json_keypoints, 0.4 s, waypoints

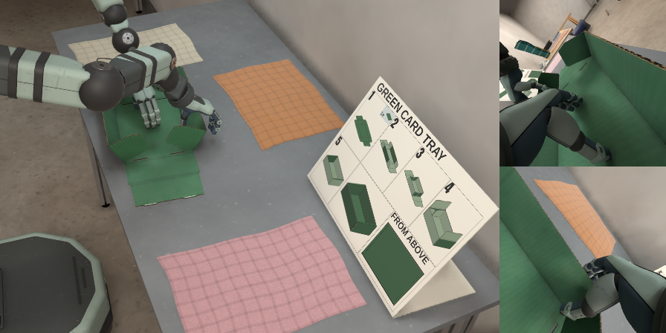R 574 -95 47, -10 -1 -99, 99 9 -10, 61, tips 13 3 104, 17 76 105, 4 77 105, -11 75 102. L 457 43 13, 2 -3 -100, -17 99 -4, 81, tips 13 11 102, 18 -89 104, 3 -90 105, -11 -90 102. Base. Camera 317 -1219 982, 25 69 -68, 95 -32 2
{"right": {"points": [587.0, -93.2, 166.2, 534.3, -98.4, 51.2, 614.7, -91.4, 42.6], "thumb": [12.7, 2.7, 104.3], "index": [17.3, 75.7, 105.4], "middle": [3.6, 77.2, 105.1], "ring": [-10.8, 74.7, 101.8]}, "left": {"points": [454.3, 46.7, 132.6, 448.8, 92.2, 10.8, 465.7, -6.9, 14.6], "thumb": [12.8, 11.0, 102.0], "index": [18.1, -89.1, 103.8], "middle": [3.3, -89.6, 105.5], "ring": [-10.6, -89.6, 101.7]}, "base": [0.0, 0.0, 0.000]}

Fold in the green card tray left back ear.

{"right": {"points": [588.3, -93.1, 165.3, 542.9, -97.7, 49.4, 608.2, -92.0, 42.4], "thumb": [12.5, 11.2, 104.3], "index": [17.3, 68.0, 105.4], "middle": [3.6, 69.2, 105.1], "ring": [-10.8, 66.0, 101.8]}, "left": {"points": [452.4, 50.0, 118.5, 446.0, 92.1, -2.9, 461.8, 0.9, 0.0], "thumb": [14.7, 5.3, 103.1], "index": [18.0, -89.4, 103.6], "middle": [3.7, -80.3, 107.3], "ring": [-10.5, -89.7, 101.6]}}
